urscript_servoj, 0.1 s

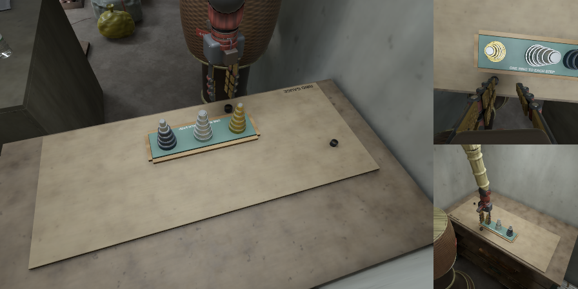R joints -27 14 49 102 -1 14 -27, 407 194 119, 1 0 -100, 82 -57 1, 44. Torso joints 415. Camera 887 446 635, -50 -27 -83, -51 86 3
servoj([-0.4748, 0.2414, 0.8614, 1.7798, -0.0116, 0.2497, -0.4776])
rq_move(169)
set_torso([0.415])

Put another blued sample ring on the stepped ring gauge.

servoj([-0.5250, 0.2948, 0.9086, 1.7654, 0.0249, 0.1685, -0.4827])
